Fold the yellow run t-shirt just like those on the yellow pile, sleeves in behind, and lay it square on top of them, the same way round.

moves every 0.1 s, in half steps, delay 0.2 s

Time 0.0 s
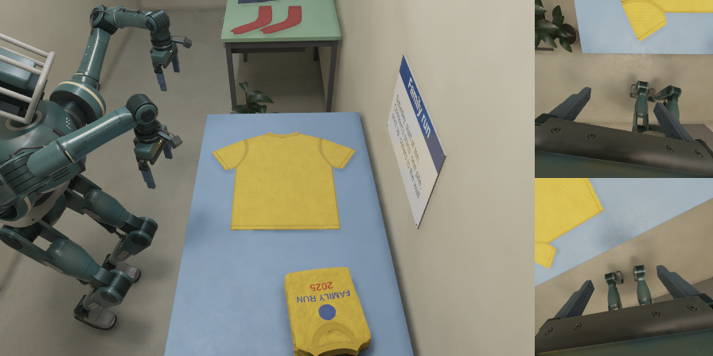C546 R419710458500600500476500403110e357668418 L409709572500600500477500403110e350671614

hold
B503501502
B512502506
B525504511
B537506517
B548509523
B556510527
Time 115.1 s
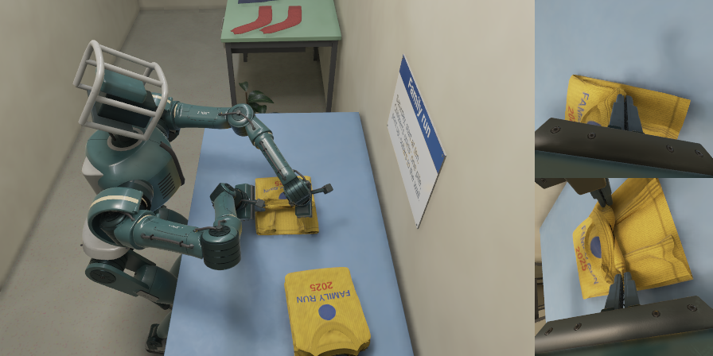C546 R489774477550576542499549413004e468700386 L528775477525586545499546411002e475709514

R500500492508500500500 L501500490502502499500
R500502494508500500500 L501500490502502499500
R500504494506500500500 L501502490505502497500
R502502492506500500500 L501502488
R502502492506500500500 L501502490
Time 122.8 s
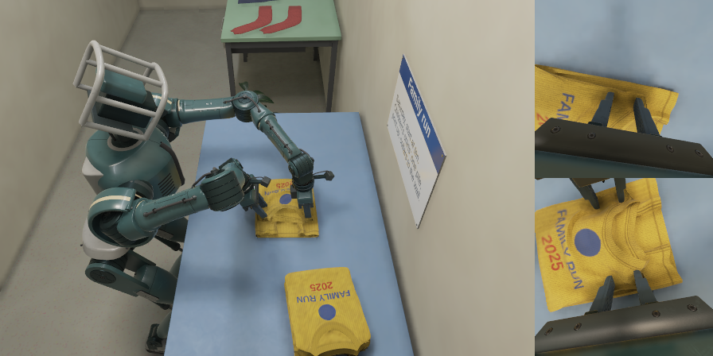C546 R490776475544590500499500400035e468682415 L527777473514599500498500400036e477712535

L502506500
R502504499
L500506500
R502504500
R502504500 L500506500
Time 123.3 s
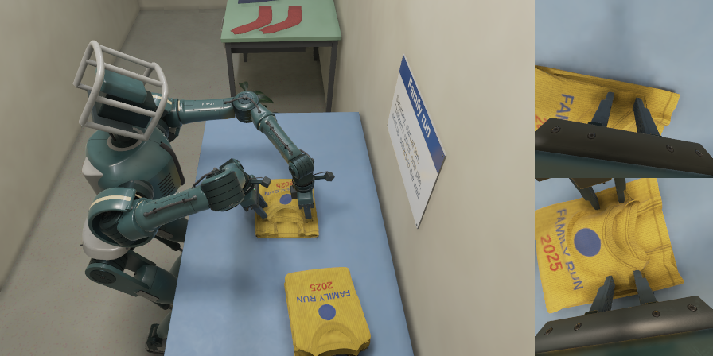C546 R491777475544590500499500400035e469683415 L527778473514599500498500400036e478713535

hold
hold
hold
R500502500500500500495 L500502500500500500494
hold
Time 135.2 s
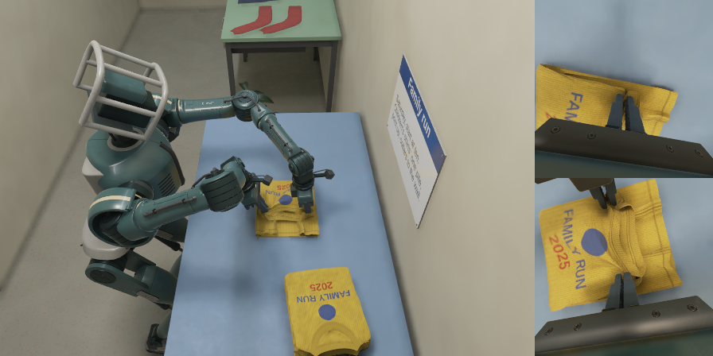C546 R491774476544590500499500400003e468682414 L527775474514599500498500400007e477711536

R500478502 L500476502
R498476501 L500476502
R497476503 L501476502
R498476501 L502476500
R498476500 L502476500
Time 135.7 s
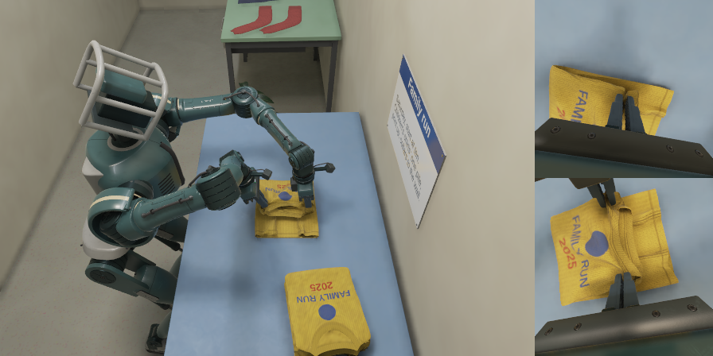C546 R491768476544590500499500400003e466679412 L527769475514599500498500400007e477708537

R498476500 L500478500
R498478500 L500476500
R498478500 L500476498
R498478500 L500478498
R499478498 L500480498
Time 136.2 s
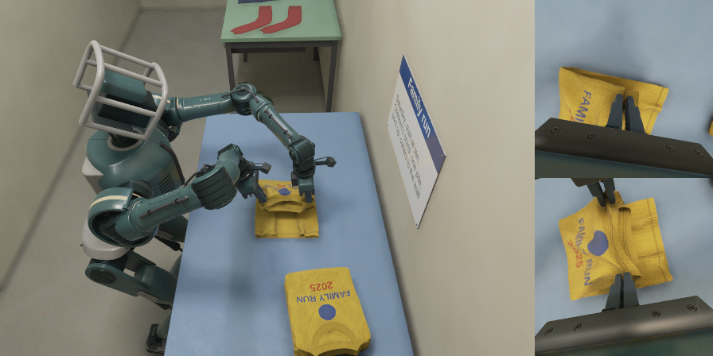C546 R491762476544590500499500400003e464676411 L527763475514599500498500400007e477705537

R499480498 L502480499e497484495
R499488498 L502486499
hold
hold
hold
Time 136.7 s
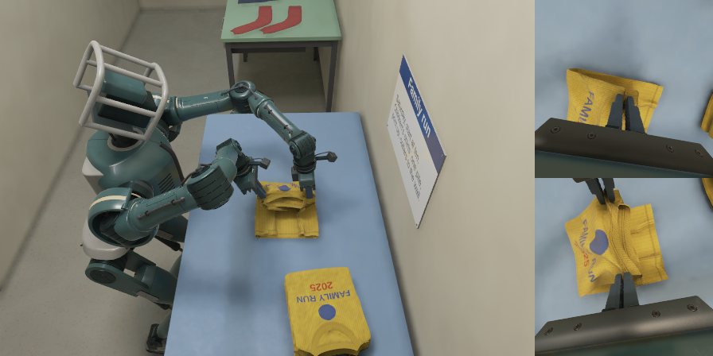C546 R490757476544590500499500400003e463674409 L527758475514599500498500400007e476703536

hold
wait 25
R500490502e493490502 L500492500
R498482501 L500482498
R498480500 L500480498
R499486498 L500484500
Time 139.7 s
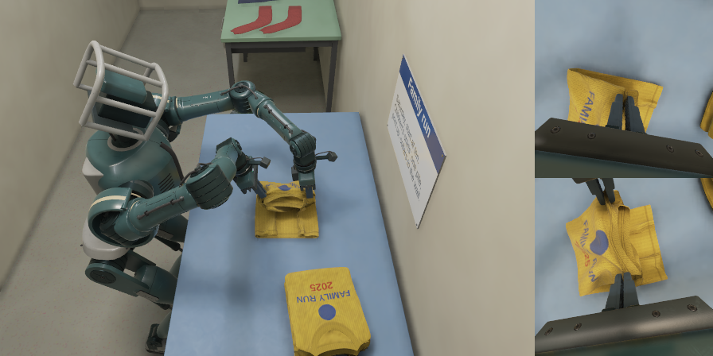C546 R490756476544590500499500400003e462673409 L528757475514599500498500400007e476702536

R500490500 L502490500
R500494500 L502492500
hold
R499500498 L500500498
R499506496 L499506496
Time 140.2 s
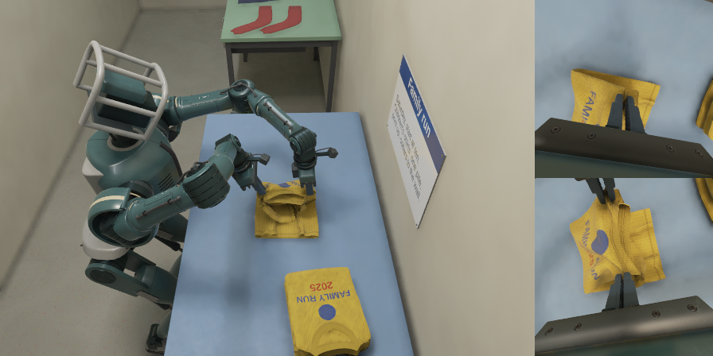C546 R490753476544590500499500400003e461672408 L528754475514599500498500400007e476701536

R500512494 L500512494
R500518492 L501518490
R500518492 L501520490
R498520491 L501522490
R498522491 L500522492
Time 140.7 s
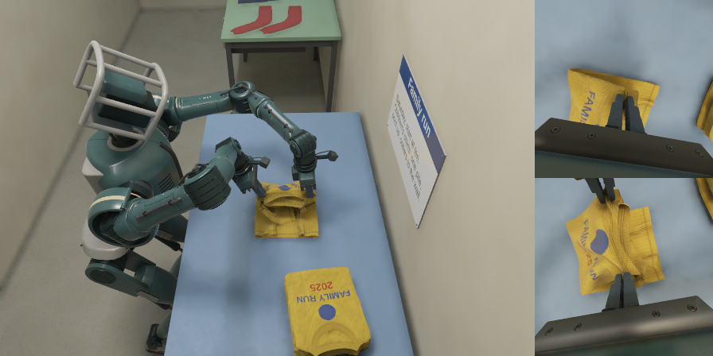C546 R490756474544590500499500400003e462673408 L528757473514599500498500400007e476702535

R501522490 L500522492
R501520490 L500520492
R500520492 L501520490
R500522492 L500522492
R500524492 L500524492
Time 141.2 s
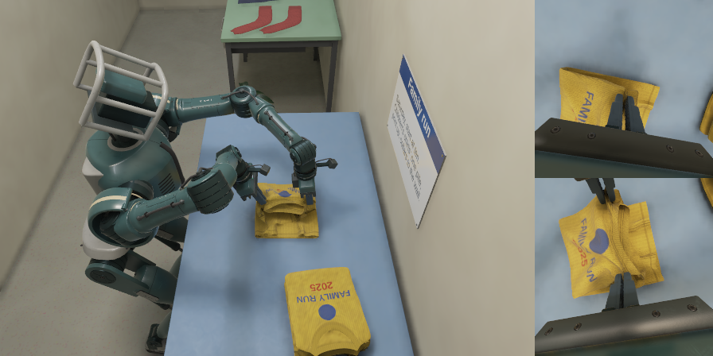C546 R490762472544590500499500400003e463675407 L528763470514599500498500400007e477706532

R498522491 L500522492498500500500
R498520491 L500520492
R500520492 L500520492
R500520494 L500520492
R500520494 L502520492e501504490
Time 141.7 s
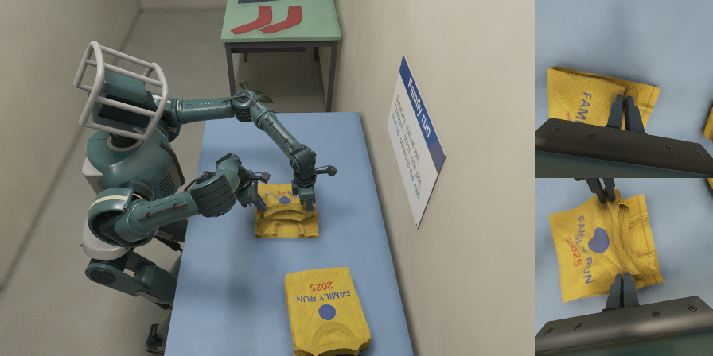C546 R490768470544590500499500400003e465678406 L528768468514599499498500400007e477709531

R500520494 L501520494
R500518492 L500520494
R500518494 L500520494
R500516494e501502502 L500516494
R499510496 L501510496
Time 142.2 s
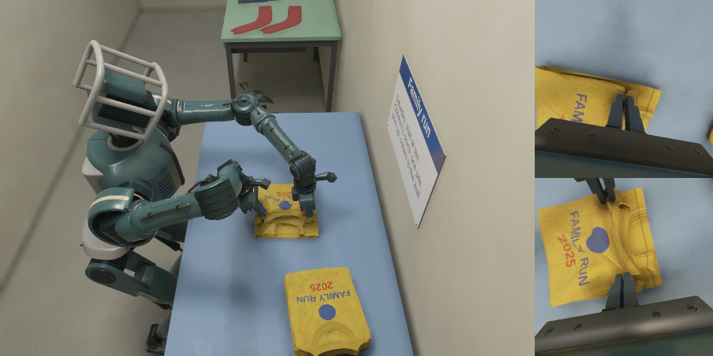C546 R490772468544590500499500400003e467681406 L527774466514599499498500400007e477711529

hold
hold
hold
R500502498500502500507 L500502498502500500503
R500502494500502500515 L500502494502498500511
R500504492 L498502491
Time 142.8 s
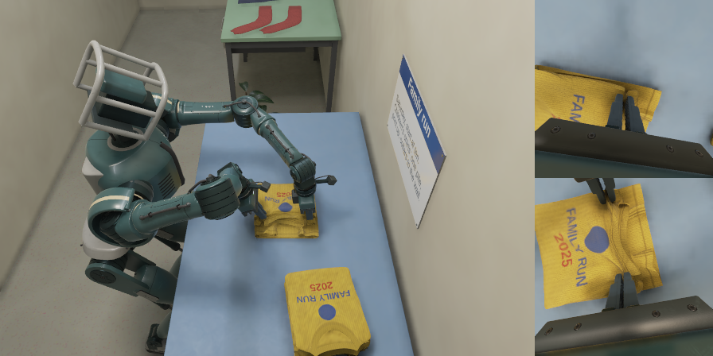C546 R490774467544590500499500400004e467680407 L528775466514599499498500400008e477712528

R501502490498500500511 L501502490500500500510
R501502490 L501502490
R501500488500500500510 L499502487500500500510
R499500487 L499500489
R499498489500500500504 L501500490500500500504
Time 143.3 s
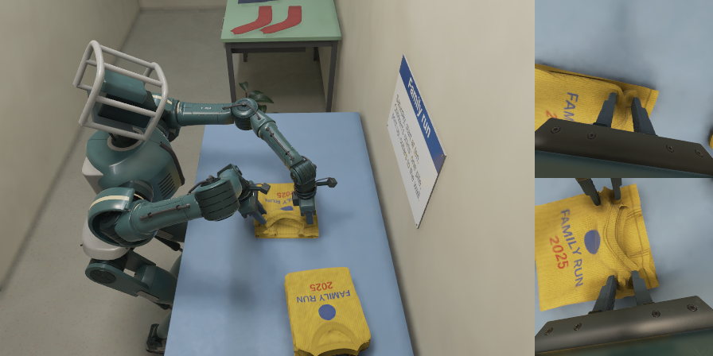C546 R490774465544590499498500400032e466681405 L528775464514599500499500400032e477713525

R500496494 L502496492
R501492496 L500492494
R500482498 L499482498
R500474500501500502504 L500474500500500500504
R499464506501500504500 L500462506
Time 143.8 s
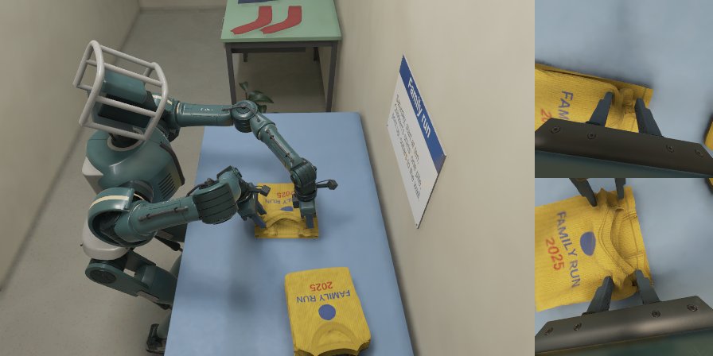C546 R490773463544590499498500400040e465679403 L528774461514599500499500400040e477712523

R499456512500500506500 L501456513
R500450523499500510500 L500450523
R500448531499500512504 L500448531500500500504e499468529
R502450542501500513500 L500448541e496462540
R500452549501500511500 L500452549
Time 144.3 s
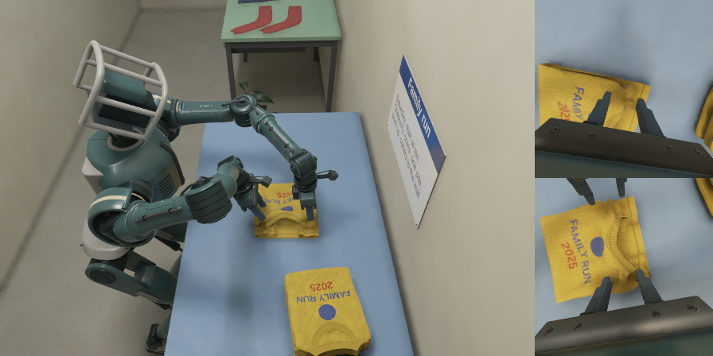C546 R490763466538592499498500400048e462675402 L528763465514599500499500400048e477706527

R500460556500500508500 L501458554
R502466558e500490548 L502466556
R500474556500500502500e500492549 L502472556
R501478554500500502503e501494546 L501478554500500500503
R501486546 L499486545
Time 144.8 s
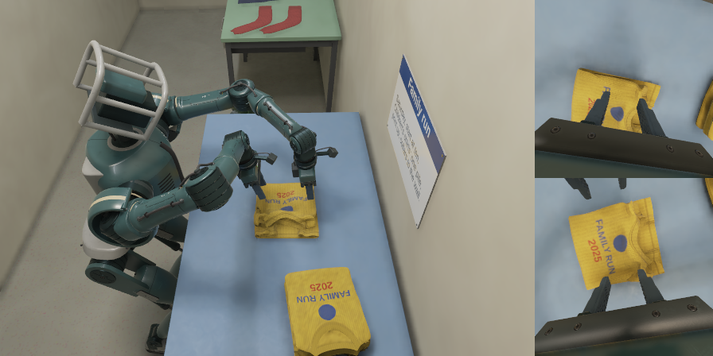C546 R490752480532595499498500400048e462673412 L528753478514599500499500400048e475700540

R501492535 L499492535
R501498519 L499498518
L500498506
hold
hold
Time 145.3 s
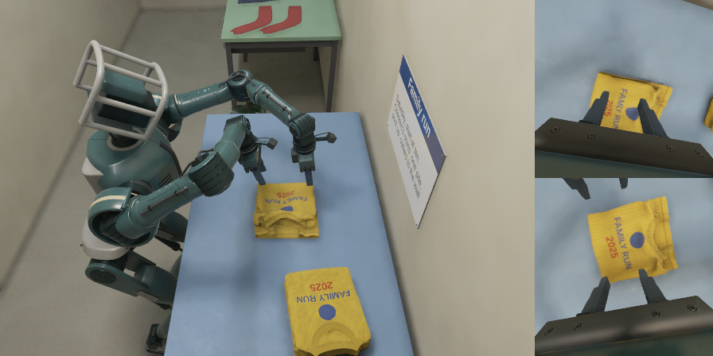C546 R490749489531595499498499400051e463673419 L528750487514599500499500400051e474699546

R500500500
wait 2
R499504510498500500497 L499504510498500500497
R499508518496500499496 L499508520496500501496
R497512528494500499500 L501510529494500500500
R498514531494500499500 L500512531492500500500
R498518532492498500500 L499516535492502500500
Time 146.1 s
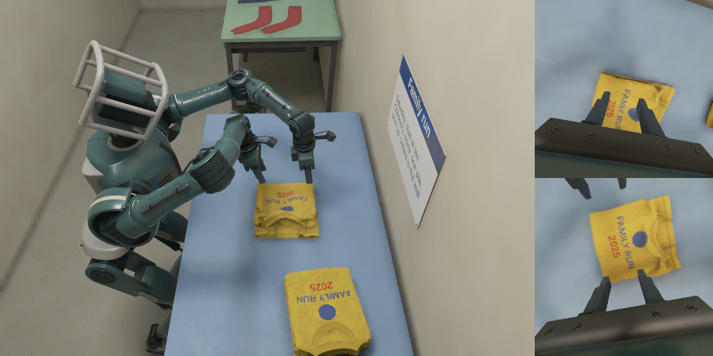C546 R490750492531595497498497400047e463674423 L528751490514599498499498400047e474700551

R498520532492498500496 L499522537492502500496
R497526534490500499500 L499526535490500499500
R498528532490500498500 L498528532490500499500
R497532528490500498500 L498530531490500499500e486514540
R498534524492500498495 L499532527490500499496
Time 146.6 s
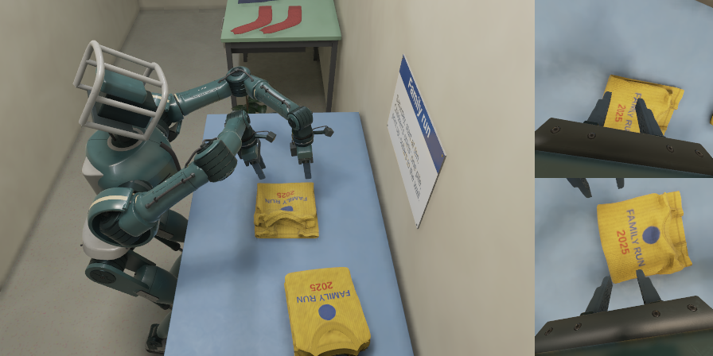C546 R489756500532594489498489401043e464678437 L527757499514598489498489401043e471705562

R498538522492498498500 L500538523490500499500
R499540520490498498500 L499544520490500499500
R498542516492500498500e509542531 L500544516492500498500
R498540510494500499500e516550517 L499542510494500499500
R499538504496500499500e519550505 L500538502496500499500
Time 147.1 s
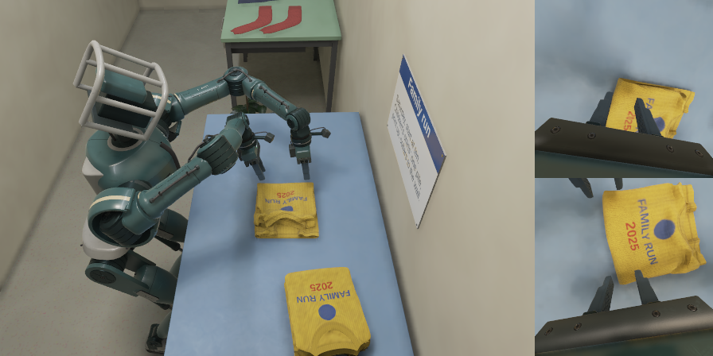C546 R489766506534592482498481402038e464686447 L527767505515597481498481402039e468711571

R500534500e518546501 L500534500
R500530500 L500528500
R500524500 L500524500
R500514500 L500514500
hold
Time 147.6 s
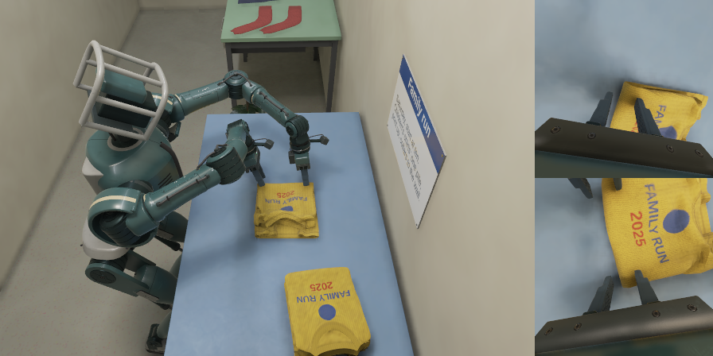C546 R489775506534592480498479402038e467695448 L527775505515597479498479402039e467715572

hold
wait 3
R502502500 L500502500
R502504499 L502504499
R502506499 L502506499
L500506498
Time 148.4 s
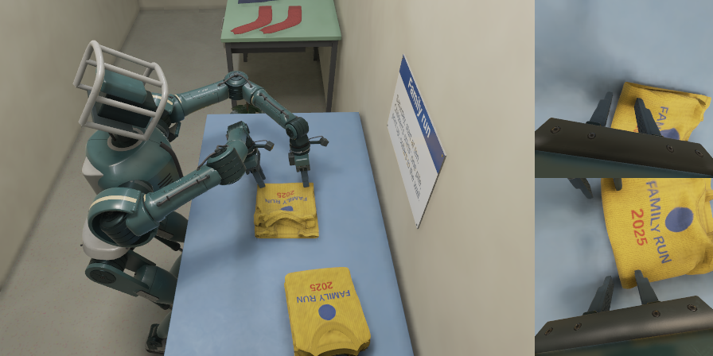C546 R489776506534592480498479402038e468696448 L527776505515597479498479402039e467716571

R502504500 L500506500
R500506500 L500506498
R500506498 L500506498
R502506499 L500506498
R502504499
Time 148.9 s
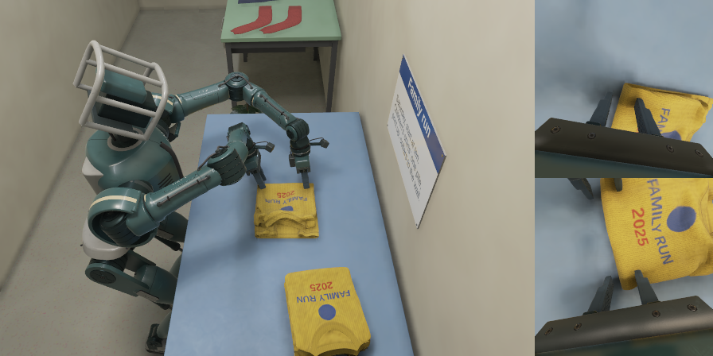C546 R489777506534592480498480402038e468696448 L527778505515597479498479402039e468716571

R502504499 L502504500
hold
hold
hold
hold
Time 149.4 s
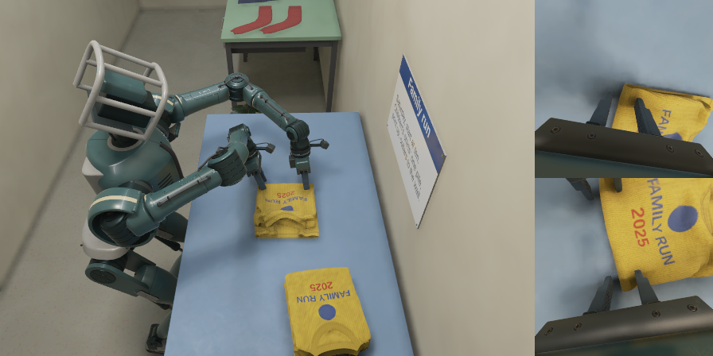C546 R490778506534592480498480402038e468697448 L528779505515597479498479402039e468717571

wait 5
R500502500 L500502498
R500504500 L500506498
R502506499 L500508498
R502506499 L500508498
R502506499 L500506498
R502506499 L500506498
R502506500 L502506500
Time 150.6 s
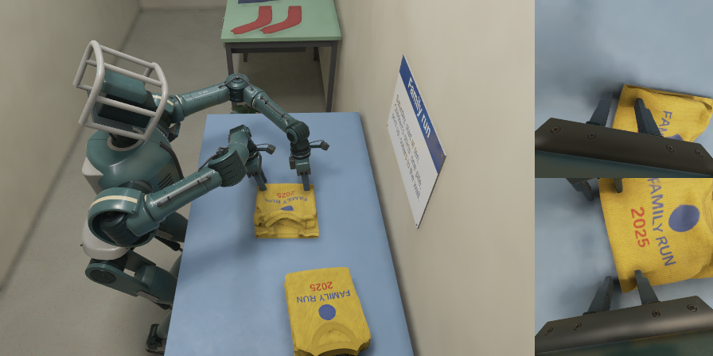C546 R490779506534592480498479402038e468698448 L528780504515597479498479402039e468717570

R502506500
R502506499 L502506500
hold
L502508499
R502506499500500500497 L500508498500500500496
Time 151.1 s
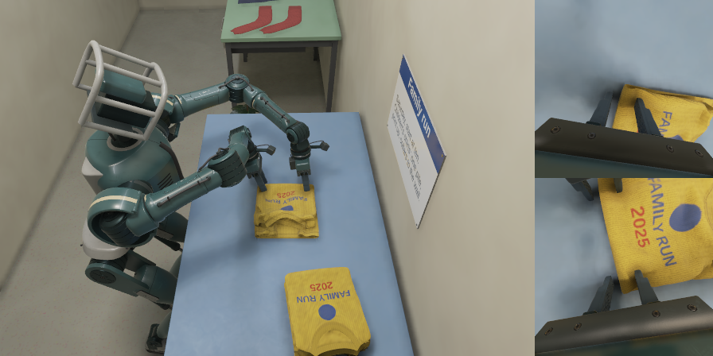C546 R490779505534592480498480402038e468698448 L528780504515597479498479402039e468718570

L500506498
R501504494500500500495 L501506494498500501493
R501504494
R501504494498500500495 L501504494500500500496
R501504494 L500504492
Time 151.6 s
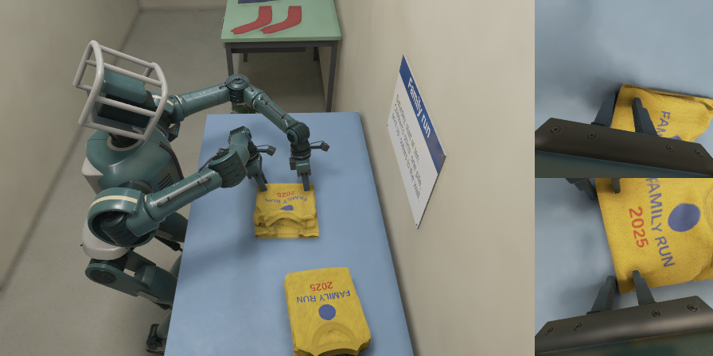C546 R490779505534592481498480402031e469698447 L528780504515597479498479402031e468718570

R501502494500500500496 L500504494500500500496
R501504494 L501504494
R501504494500500502496 L501504496500500500495
R501504494 L501504496
R501504494502500500495 L501506496500500500496
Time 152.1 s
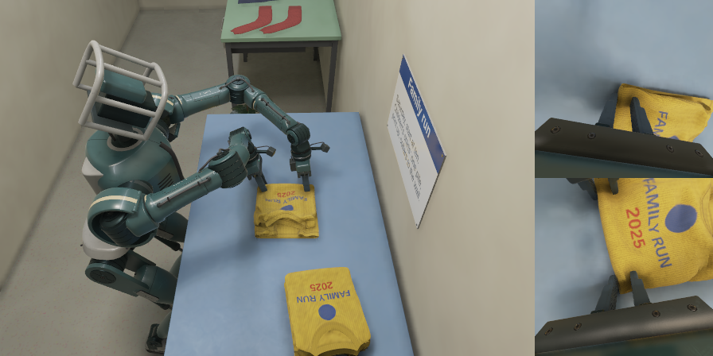C546 R491779504534592480498479402020e469698447 L528780502515597479498479402020e469718569

R501504494 L501506494
R501504496500500500496 L499506496502500500494
R501504494 L499504496
R501506494500498500496 L499506496500500500495
hold
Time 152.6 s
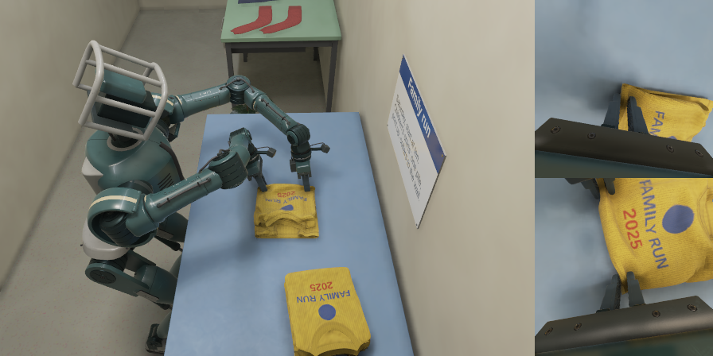C546 R491779502534592480498479402013e469697446 L528780501515597479498479402013e469718568

R501504496500500500495 L499508498500500502496
hold
hold
R500508498500500502500
hold
R500506498
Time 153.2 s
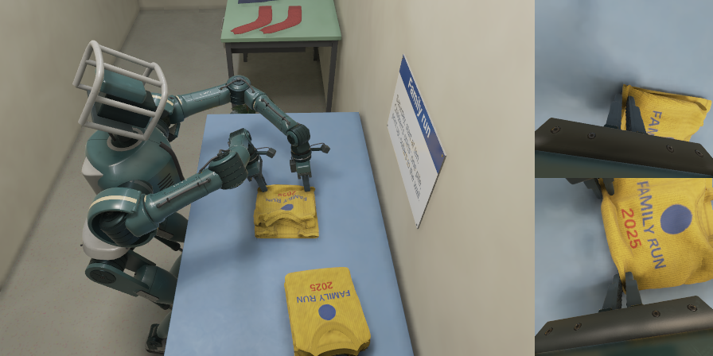C546 R491779502535592480498480402009e469697445 L528780501516596478498478402009e469718568

hold
hold
hold
hold
hold
hold
hold
R500508498
hold
R500506498
hold
hold
hold
hold
hold
R500508498
hold
hold
R500506498
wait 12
R500508498
hold
hold
R500506498
hold
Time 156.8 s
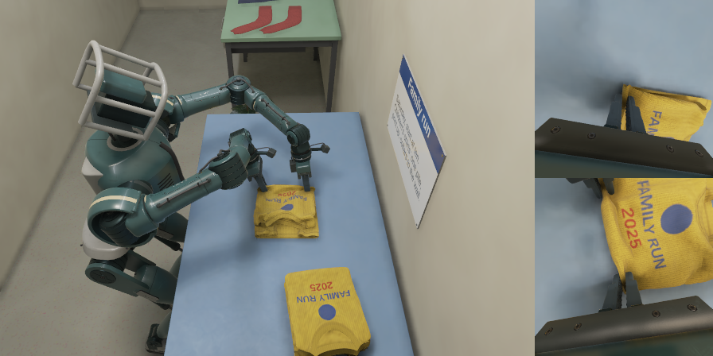C546 R491779502534592480499479402009e469697445 L528780501516596478498478402009e469718568

hold
hold
hold
hold
hold
R500508498
hold
hold
R500506498
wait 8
R500502498 L500502500502500500500
R501496496 L500494498504500501500
R501488494498500501500 L499488496
R501482494 L499482496500500502500
R501476494 L501476494498500500500
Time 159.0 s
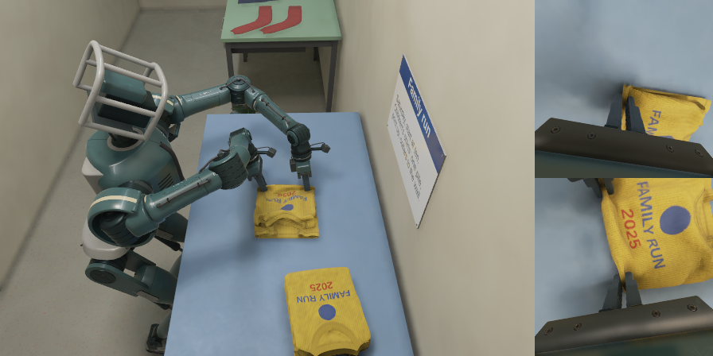C546 R491778501534592480499479402008e469696444 L528778500515597480498480402008e470717567

R502474492498500500500 L504472493498500500500
R502470490 L503470488498500500500
R501468488498500500500 L501468488496500499500
R502466486498500500500 L501466488
R502466486496500499500 L502464486496500499500
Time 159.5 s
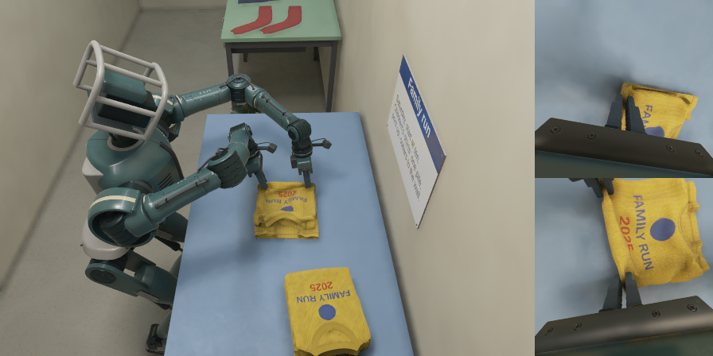C546 R491771499534591478499478403008e469692442 L529771498515596478498478403008e470715567

R502464484 L502462484
R503462482498500500500 L503462482496500499500
R501460480498500500500 L501460480e503476488
R501460480496500499500 L501460480496500499500
R502460478 L503458480496498499500
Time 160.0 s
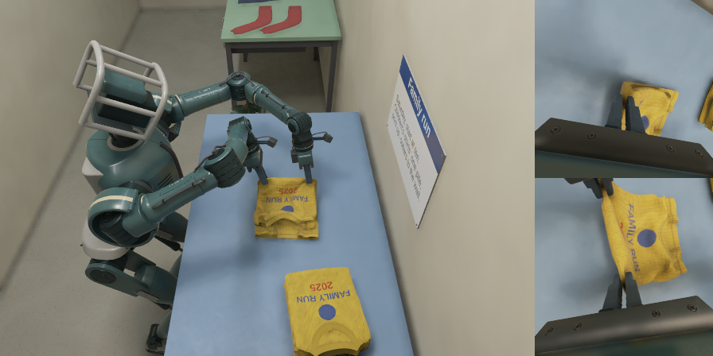C546 R492761495535591477499476403008e468686437 L529761494516595475498475403008e471711564

R502460478496500499500 L503460478
R502460478 L502460476496500499500
R502458478498500500500 L500460475
R502460476498500500500 L502460478496500499500
R502462476496500499500 L502462476496500499500
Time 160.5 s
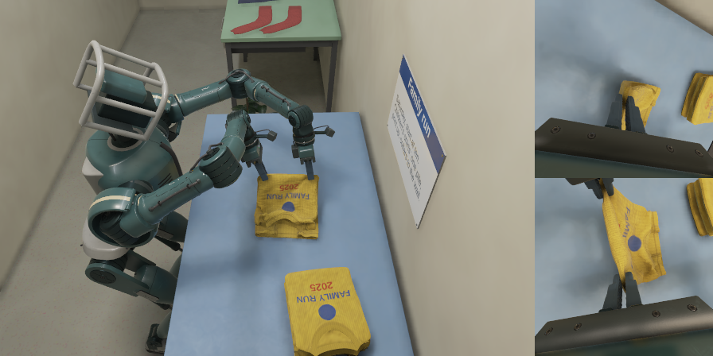C546 R492750489536590475499473404008e466680431 L529751488517594472499472404008e472706561

R502464476 L502462476
R502462476496500499500 L502462476496500499500
R500464475 L502466478
R501468480 L501468480496500499500
R501470480498500500500 L501470480
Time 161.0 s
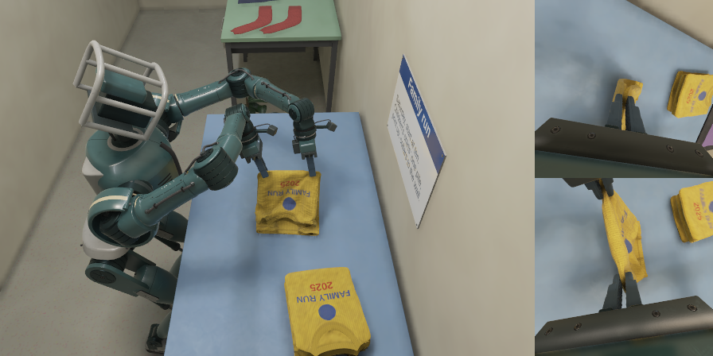C546 R493740483536589472499471404008e464675425 L530741482518594469499469405007e473702556

R501472482 L501472480
R501474482498500500500e489482487 L501474482498500500500e500482484
R500478484 L500478484
R502482486498500500500 L501482488498500500500
R501486490 L501486488
